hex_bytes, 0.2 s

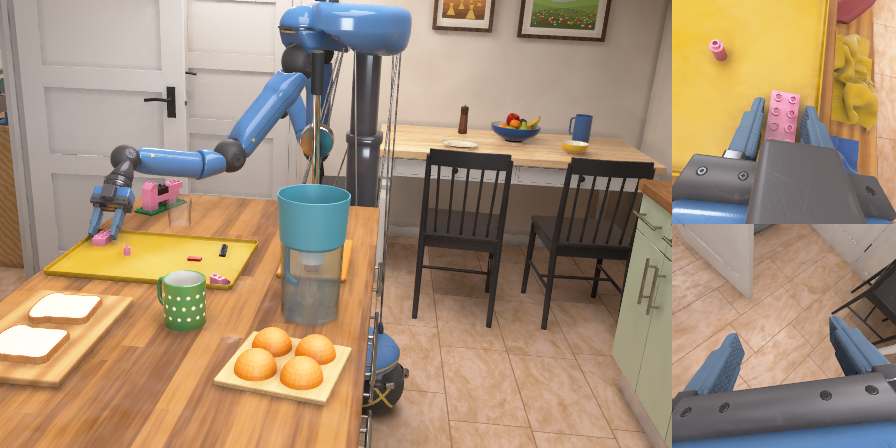R -253 499 2871, -36 67 64, 62 -34 71, 94. L -549 571 1567, -6 67 -74, -100 0 8, 43. Base. Camera 599, 1 32 95, 100 -5 0

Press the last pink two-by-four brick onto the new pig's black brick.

800800800800800800000800800806800800800F67800800800
